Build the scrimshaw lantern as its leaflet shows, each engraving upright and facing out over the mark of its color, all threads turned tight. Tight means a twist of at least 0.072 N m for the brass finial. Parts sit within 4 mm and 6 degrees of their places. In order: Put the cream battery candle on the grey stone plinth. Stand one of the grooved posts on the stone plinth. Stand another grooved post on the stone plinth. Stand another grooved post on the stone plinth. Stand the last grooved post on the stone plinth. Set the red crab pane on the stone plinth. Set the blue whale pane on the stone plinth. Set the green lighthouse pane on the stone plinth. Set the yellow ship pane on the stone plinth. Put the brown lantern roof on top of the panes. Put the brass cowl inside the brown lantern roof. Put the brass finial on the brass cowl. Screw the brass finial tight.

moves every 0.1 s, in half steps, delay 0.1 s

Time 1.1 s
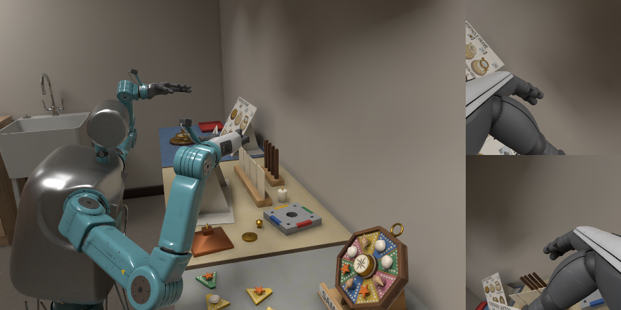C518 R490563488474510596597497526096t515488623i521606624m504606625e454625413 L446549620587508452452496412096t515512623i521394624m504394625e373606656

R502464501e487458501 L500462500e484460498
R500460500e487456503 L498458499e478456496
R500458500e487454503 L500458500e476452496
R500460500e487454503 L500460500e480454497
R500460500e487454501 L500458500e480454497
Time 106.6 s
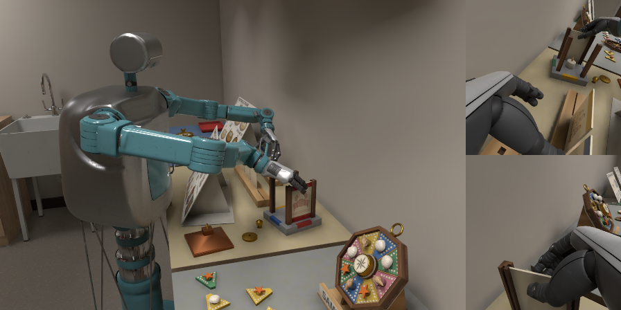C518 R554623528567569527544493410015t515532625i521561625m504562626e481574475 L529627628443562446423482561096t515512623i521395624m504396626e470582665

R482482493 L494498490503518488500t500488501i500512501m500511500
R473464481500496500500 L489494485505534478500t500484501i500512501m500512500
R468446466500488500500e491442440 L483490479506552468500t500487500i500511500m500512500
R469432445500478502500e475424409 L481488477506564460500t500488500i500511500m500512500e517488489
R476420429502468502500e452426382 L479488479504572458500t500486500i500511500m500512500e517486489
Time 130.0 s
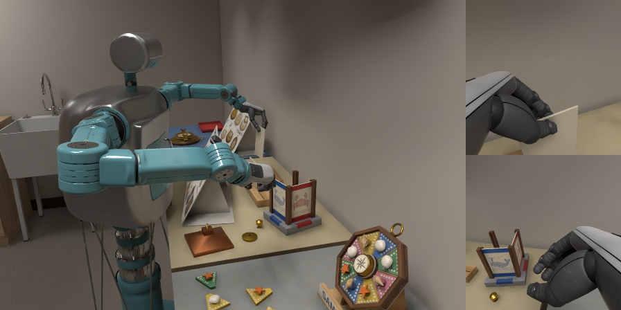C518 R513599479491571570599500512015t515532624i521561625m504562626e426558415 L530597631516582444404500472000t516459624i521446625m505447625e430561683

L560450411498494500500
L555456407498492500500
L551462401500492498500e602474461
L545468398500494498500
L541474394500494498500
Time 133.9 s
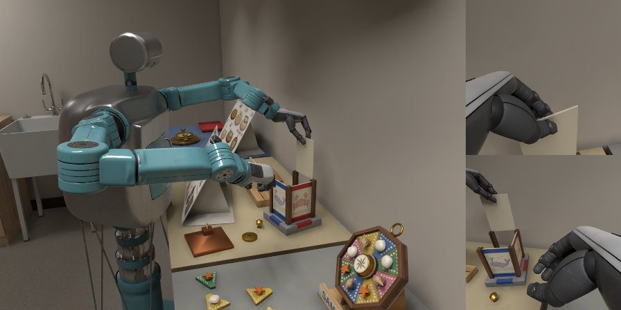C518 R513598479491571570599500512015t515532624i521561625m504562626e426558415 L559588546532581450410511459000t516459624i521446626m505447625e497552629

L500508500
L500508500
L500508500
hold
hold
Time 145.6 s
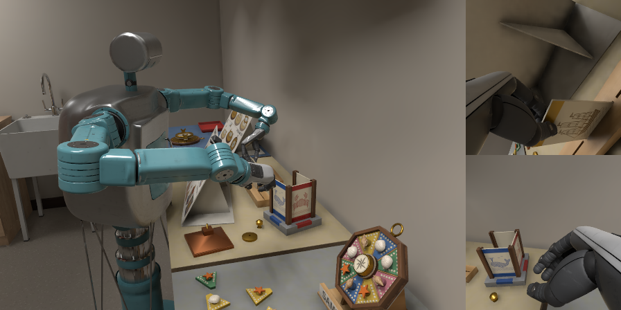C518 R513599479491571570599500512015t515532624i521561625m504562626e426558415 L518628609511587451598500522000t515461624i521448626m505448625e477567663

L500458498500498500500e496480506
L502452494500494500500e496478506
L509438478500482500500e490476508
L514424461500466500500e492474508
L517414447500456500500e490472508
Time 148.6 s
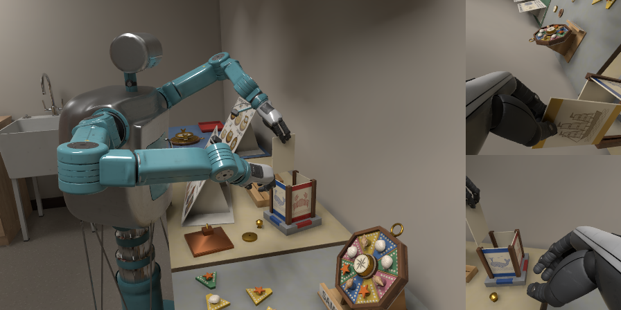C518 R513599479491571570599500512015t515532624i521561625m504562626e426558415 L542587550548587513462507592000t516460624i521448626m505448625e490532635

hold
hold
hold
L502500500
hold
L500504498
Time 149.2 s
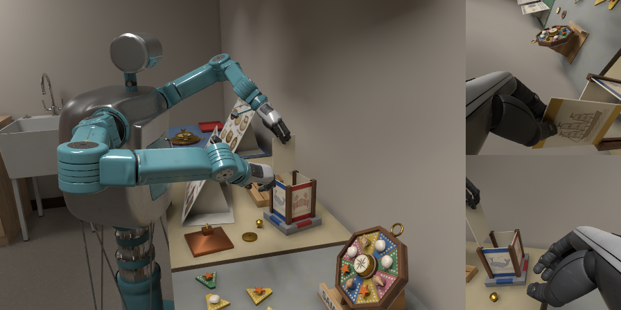C518 R513599479491571570599500512015t515532624i521561625m504562626e426558415 L542587550549586512462509592000t516460624i521448626m505448625e490532635

L500506500
L500508500
L500510500
L500510500
L500508500
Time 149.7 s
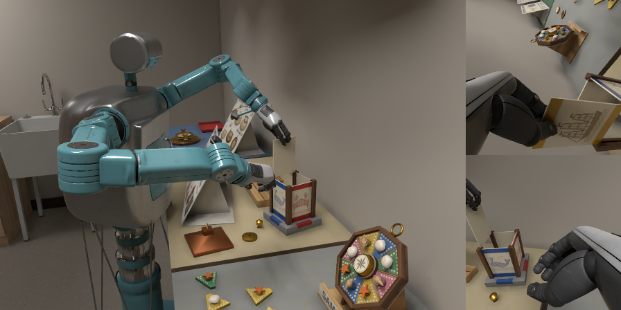C518 R513599479491571570599500512015t515532624i521561625m504562626e426558415 L542589550549586512462509592000t516460624i521448626m505448625e490533635

hold
hold
hold
L500520500
L500544500
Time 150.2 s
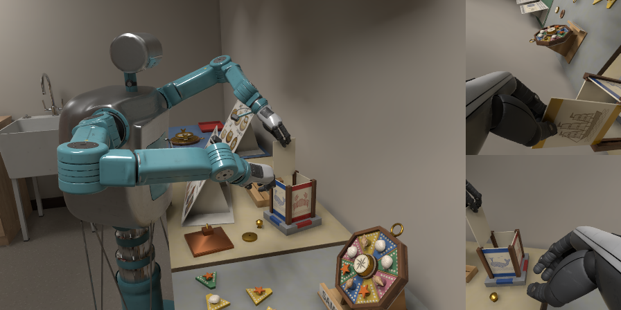C518 R513599479491571570599500512015t515532624i521561625m504562626e426558415 L542590550549586512462509592000t516460624i521448626m505448625e491534635

L500564500e512528497
L500572500
L498576500
L498578500
L500574502
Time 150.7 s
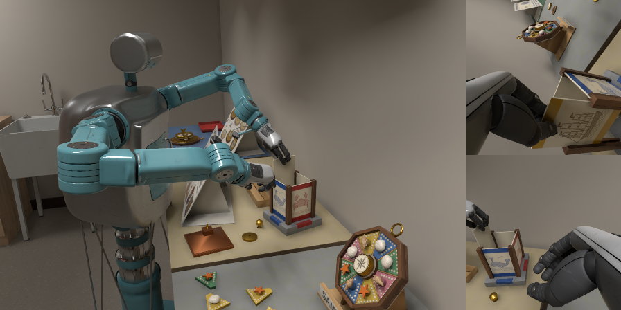C518 R513599479491571570599500512015t515532624i521561625m504562626e426558415 L542608550549587512462508592000t516460624i521448626m505448625e494543634

L500568500
L500552500
L500534500
L500516500
hold
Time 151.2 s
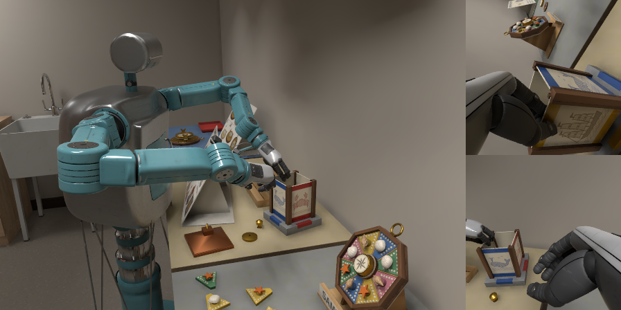C518 R513599479491571570599500512015t515532624i521561625m504562626e426558415 L542623550549586512462508592000t516460624i521448626m505448625e496555633

hold
Lt502487495i499508497m500504498
Lt501495498i500503499m500501499
Lt500501500i500499500m500499500
Lt500501500i500499500m500499500
Lt500501500i500498500m500498500
Lt500502500i500498500m500498500
Lt500506500i500493500m500494500
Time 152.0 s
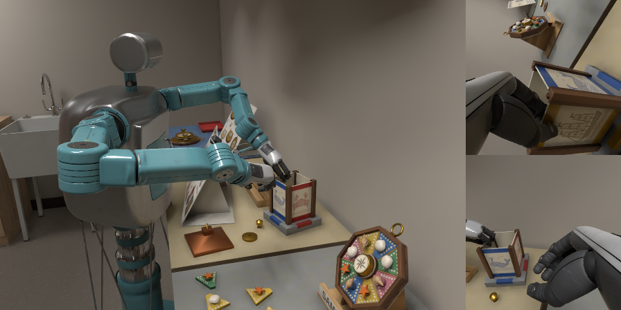C518 R513599479491571570599500512015t515532624i521561625m504562626e426558415 L542623550549586512462509592003t515463624i521445626m505445625e496555633

Lt500506500i500493499m500493500
Lt500504500
Lt500501500m499497500
hold
hold
R488512509496498500500t500498500i500503500m500502500 L492486498e498482500
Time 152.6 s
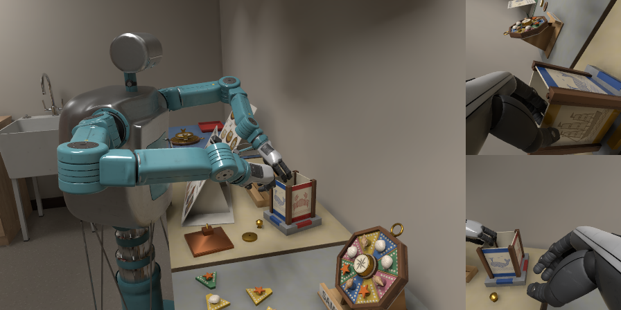C518 R513599479491571570599500512015t515532624i521561625m504562626e426558415 L542623550549586512462509592015t515468624i521438625m504438625e496555633

R473526519494496500500t500492500i500508500m500508500 L482468499500500502500
R456544532490492499500t500487500i500513500m500513500 L475452511497496512500
R442560541484488497500t500484500i500516500m500514500 L473448529491490524500
R434570549482488497500m500511500 L480452547488484535500
R429574554482488497500 L485462559484480541500
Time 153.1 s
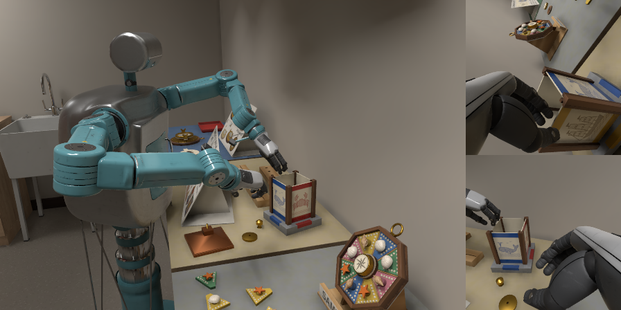C518 R503610486488577562598500519044t515517625i521577625m504576626e424559415 L537613554538592510457508590015t515468624i521438625m504438625e492545639

R427576554482486495500 L489470563480478543500
R429574554482486495500 L491474565478478543500
R430572552482486495500 L493474566476478541500
R436566545482488495500 L493476566474478539500
R452550536486492495500 L491478567472478539500
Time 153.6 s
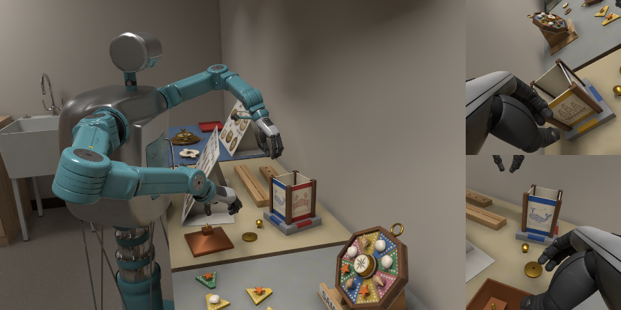C518 R483630500484587547595501531052t515513625i521580625m504580626e427565416 L533605571500600495438504578015t515468624i521438625m504438625e482545656

R469534526492494496500 L491480567470478538500
R485518513 L491482563470480536500
L491484559472482531500e462520538
L492486544477484523500
L496490530485488517500
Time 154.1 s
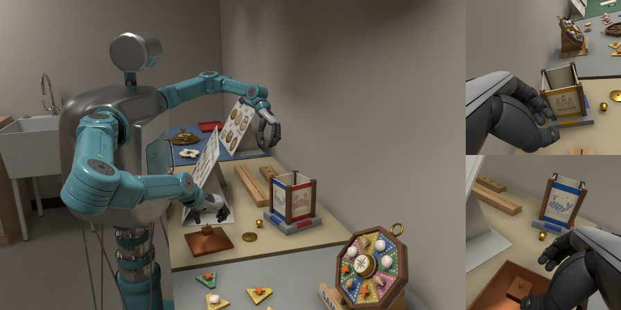C518 R477636504485590541594500534052t515513625i521580625m504580626e428568416 L529600586473590466424501565015t515468624i521438625m504438625e471552668

L499496516
hold
L498500500500500500500
hold
R500502502 L500500500
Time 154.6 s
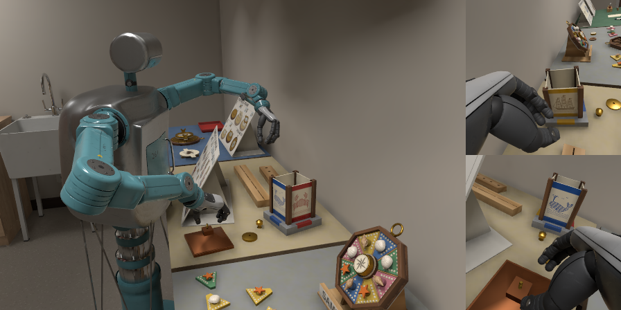C518 R477636504485590541594500534052t515513625i521580625m504580626e428568416 L529598589470587461421500561015t515468624i521438625m504438625e469553669

R496514506
R495528512
R493538518
R493542520
R493540518
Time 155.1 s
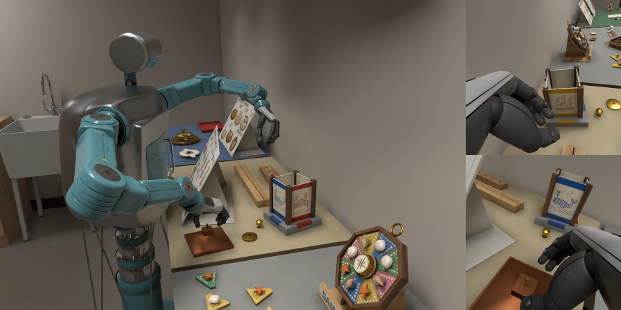C518 R476642507484590541594501534052t515513625i521580625m504580626e431572417 L529598589470587461421500562015t515468624i521438625m504438625e469553669

R495534514
R494520508e500524506
R498508504
hold
L500500500
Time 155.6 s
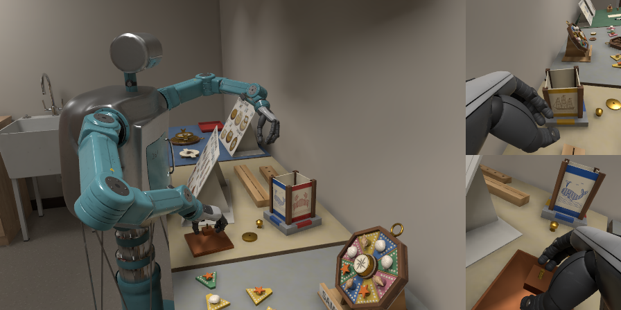C518 R475649510484590541594501534052t515513625i521580625m504580626e432579419 L529599589470587461421500562015t515468624i521438625m504438625e469553669

Rt500505500i500497500m500497500
Rt500511500i500492500m500491500
Rt500514500i500488500m500487500
Rt500511500i500488500m500488500
Rt501502499i500499500m500498499
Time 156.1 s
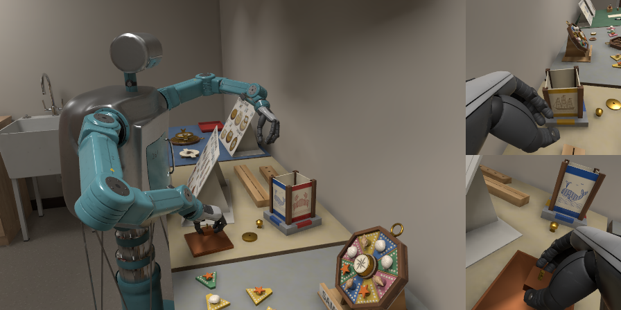C518 R475649510485590541594500534033t515524625i521571625m504572626e432579419 L529599589470587461421500562015t515468624i521438625m504438625e469553669

Rt501510497i500498499m500496498
Rt502518494i500493497m500494497
Rt502522493i500489496m500492497
Ri500490497
Rt502522494i499489498m500490498
hold
Ri499489497
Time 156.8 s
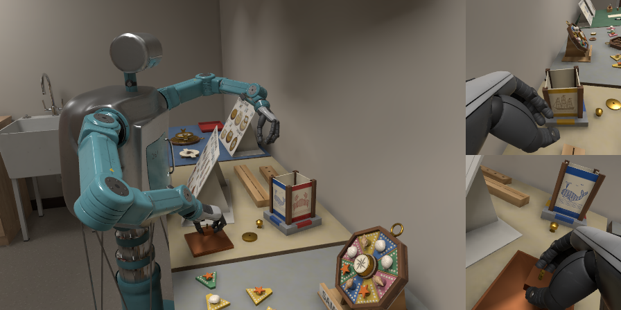C518 R475648510485590541594500534028t515526624i521568625m504570625e432579419 L529599589470587461421500562015t515468624i521438625m504438625e469553669

hold
R500498500
R502484500
R506464502500498500500
R526440509t503518494i500489497m500495498
R549424514500496500500t502514496i500492498m500496498
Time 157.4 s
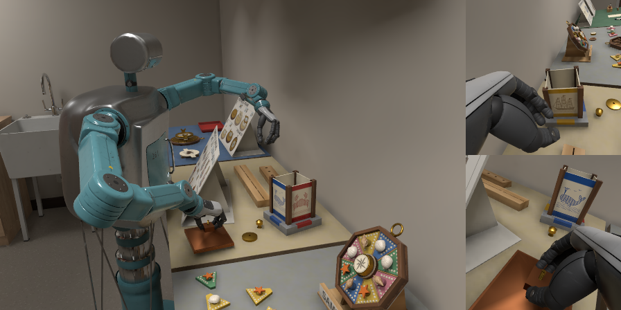C518 R476643510485590541594500535027t515527624i520568625m504569625e432577419 L529599589470587461421500562015t515468624i521438625m504438625e469553669

R567414519500494500500t502516495i500490497m500495498
R577410520500494500500t502518494i500488497
R581408520500494500500t502521493i500487496m501494498
R581408522500494500500
R581408522500496500500t502520494m500493498e552440535
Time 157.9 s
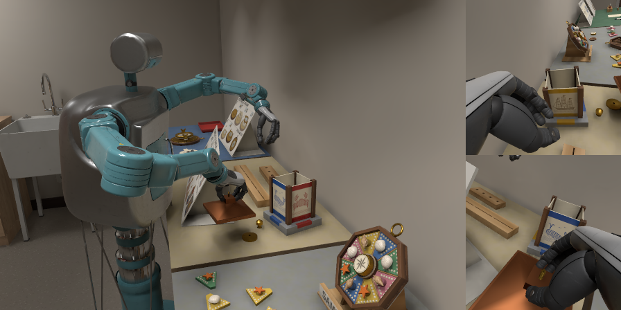C518 R495620515483590540592500540026t515527624i520569625m504569625e445563423 L529599589470587461421500562015t515468624i521438625m504438625e469553669

R583412524500496500500
R585416526500494500500
R590422530
R596432537502496500500
R598450545
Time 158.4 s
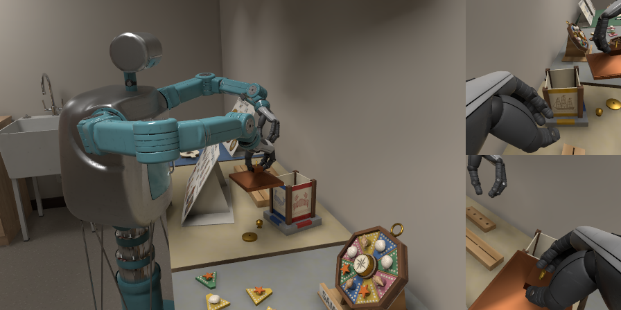C518 R521596523480590539590500544026t515527624i520569625m504569625e463550437 L529599589470587461421500562015t515468624i521438625m504438625e469553669

R599480553500498500500
R597508559
R587530558
R571542549
R546542532500504498500
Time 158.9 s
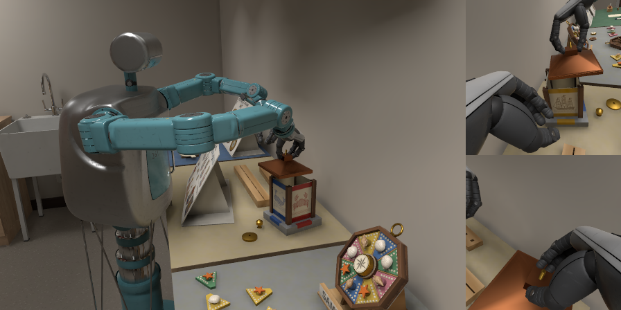C518 R545599537479590539589501546026t515527624i520569625m504569625e478556461 L529599589470587461421500562015t515468624i521438625m504438625e469553669

R525536517
R510522505
hold
hold
hold
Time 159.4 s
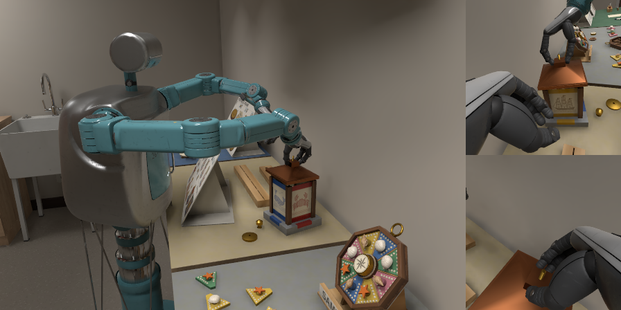C518 R548604540480590539590500545026t515527624i520569625m504569625e480559465 L529599589470587461421500562015t515468624i521438625m504438625e469553669

R498508498498498492500e498494492
R496514498497498486500e495496484
R496510498498498490500e498498490
Re500500498
hold
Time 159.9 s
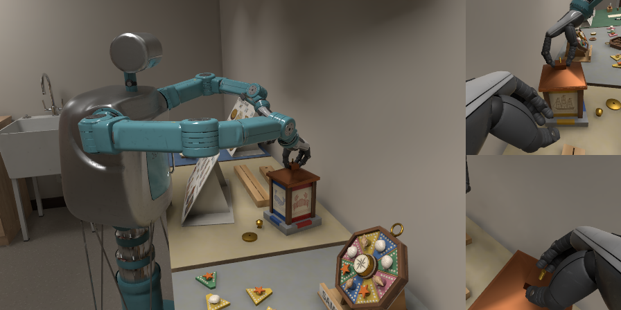C518 R548606539486592537589495546026t515527624i520569625m504569625e479558463 L529598589470587461421500562015t515468624i521438625m504438625e469553669

hold
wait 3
R498504500
R498508500
R500510498
R502508500t501520494
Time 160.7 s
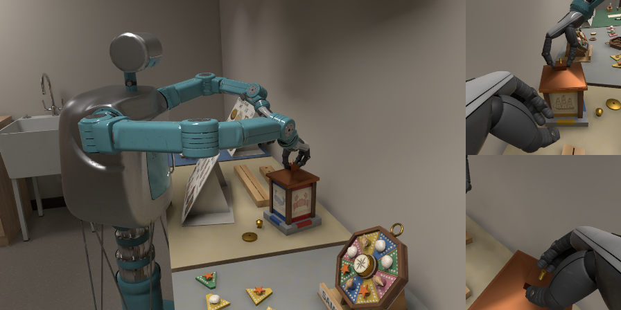C518 R548607539485592537589496546026t515527624i520569625m504569625e479559463 L529599589470587461421500562015t515468624i521438625m504438625e469553669

R500508500
R500508500
hold
R500498500
hold
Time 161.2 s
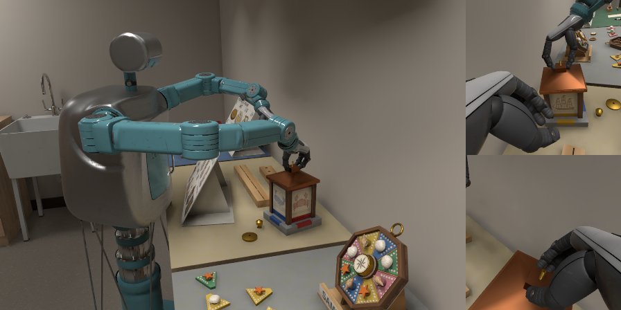C518 R548608539486592537589495546026t515527624i520569625m504569625e479560463 L529598589470587461421500562015t515468624i521438625m504438625e469553669

R500500500
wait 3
Rt501519494m500494499
Rt500509498i500494499m500497500
Rt500499500i500501500m500500499
Rm500501500
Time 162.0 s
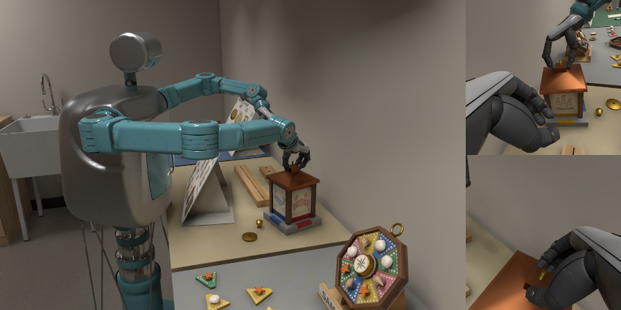C518 R548608539486592537589495546028t515526624i520569625m504570625e479560463 L529599589470587461421500562015t515468624i521438625m504438625e469553669

Rt500499500i500501500m500502500
Rt500498500i500502500m500502500
Rt500497500i500503500m500503500
Rt500493500i500506500m500505500
hold
Ri500502500
hold
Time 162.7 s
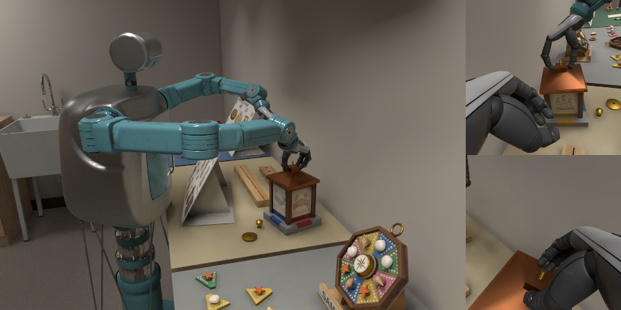C518 R548608539486592537589495546042t515519624i521577625m504576625e479560463 L529599589470587461421500562015t515468624i521438625m504438625e469553669

hold
R500498500t501499500
R502484494t501493500i501506500m500506500
R501470486t500488500i501512500m500512500
R485462471496504498500
R460464458492508498500
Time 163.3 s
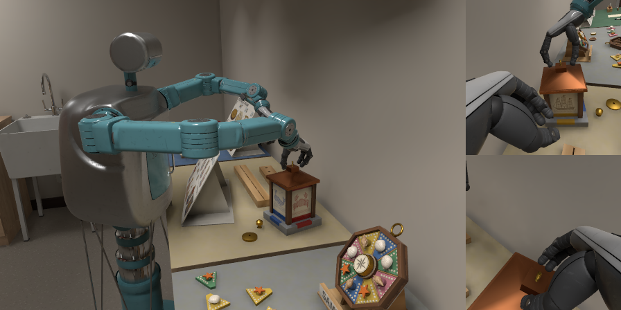C518 R548604537486592537589495546059t515510624i521584625m504584625e478556459 L529599589470587461421500562015t515468624i521438625m504438625e469553669

R431480449486512497500
R409504446482512495500
R405530451482508495500
R412552458480502495500
R424576466480494495500
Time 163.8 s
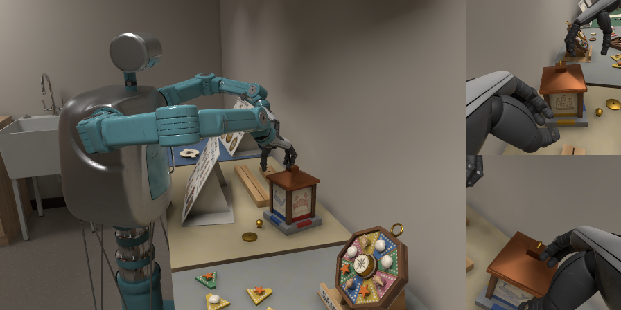C518 R528605524493597525593497538067t515506624i522588625m504588625e466547443 L529598589470587461421500562015t515468624i521438625m504438625e469553669

R437590473480486495500
R449600479482478495500e495536486
R459604482484474495500e502540496
R465602488486474495500
R472594491488476495500
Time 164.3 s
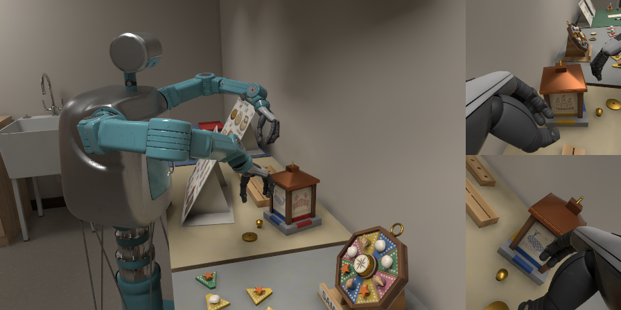C518 R513630517497600507585499553067t515506624i522588625m504588625e465557439 L529599589470587461421500562015t515468624i521438625m504438625e469553669

R480574493490482495500
R486552495494486496500
R492526498
R498508498498498500500
hold
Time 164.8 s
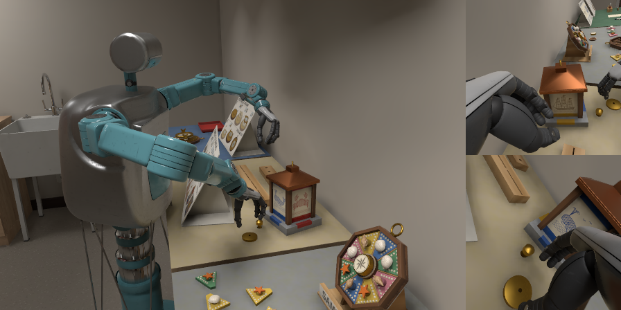C518 R509645515500600501577500564067t515506624i522588625m504588625e465564439 L529599589470587461421500562015t515468624i521438625m504438625e469553669

hold
R500516500
R500532500
R500544500
R500546500
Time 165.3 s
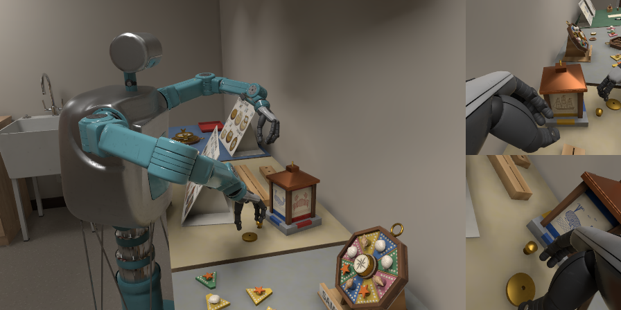C518 R509648515499600500577500564067t515506624i522588625m504588625e466566440 L529599589470587461421500562015t515468624i521438625m504438625e469553669

R500544500
R502538498500502498500
R500522498
R500508500
hold
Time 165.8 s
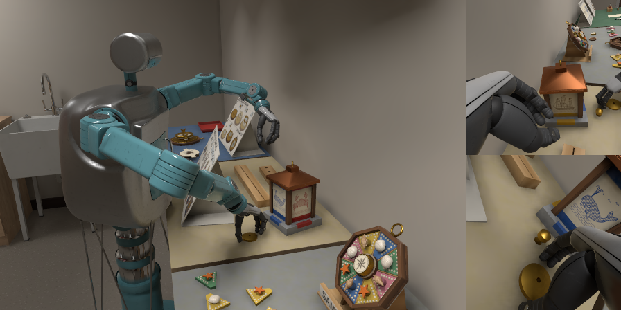C518 R509658515500600500578500563067t515506624i522588625m504588625e465574441 L529599589470587461421500562015t515468624i521438625m504438625e469553669

hold
Rt500505500i500496500m501497500
Rt500511500i500490500m500492500
Rt500514500i500487500m500488500
Rt500512500i500488500m500488500
Rt500503500i500495500m500494500
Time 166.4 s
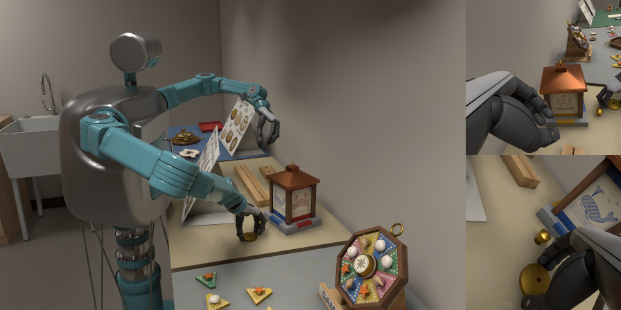C518 R509658515500600500578500563047t515517624i522578625m504579625e465574441 L529599589470587461421500562015t515468624i521438625m504438625e469553669

Rt500497500i499501500m500495500
Rt501504500i499497500m500499500
Rt501511498i499493499m500498499
Rt501517497i500490498m500497499
hold
